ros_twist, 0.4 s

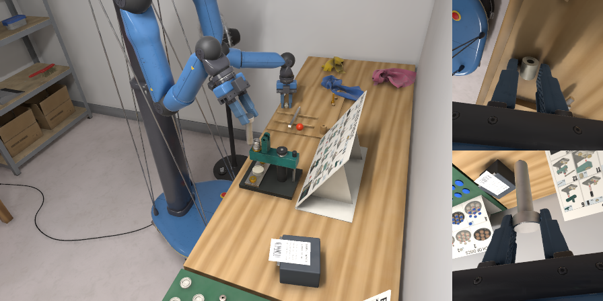R 461 -303 1158, 55 -15 -82, 26 96 0, 33. L 388 353 804, 3 -11 -99, 97 25 0, 26. Base. Camera 802 -1102 1717, -37 70 -61, 91 40 -10

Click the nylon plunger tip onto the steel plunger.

right_twist: {linear: {x: 0.000, y: 0.000, z: 0.000}, angular: {x: 0.00, y: 0.00, z: 0.00}}
right_gripper: {position: 0.000}
left_twist: {linear: {x: 0.000, y: 0.000, z: 0.000}, angular: {x: 0.00, y: 0.00, z: 0.00}}
left_gripper: {position: 0.000}
cmd_vel: {linear: {x: 0.000, y: 0.000}, angular: {z: 0.000}}
